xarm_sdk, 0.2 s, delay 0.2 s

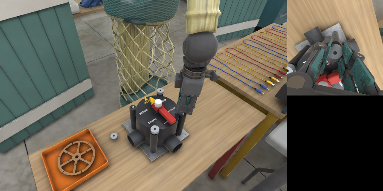R 603 -565 180, 0 0 -100, 53 -85 0, 24. Camera 750 -975 645, -45 55 -71, 77 63 0
arm.set_servo_cartesian([602.7, -565.2, 179.6, 179.9, 0.0, 31.8])
arm.set_gripper_position(184)

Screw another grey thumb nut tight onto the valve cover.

arm.set_servo_cartesian([602.5, -566.4, 175.6, 179.8, -0.1, 31.7])
arm.set_gripper_position(110)
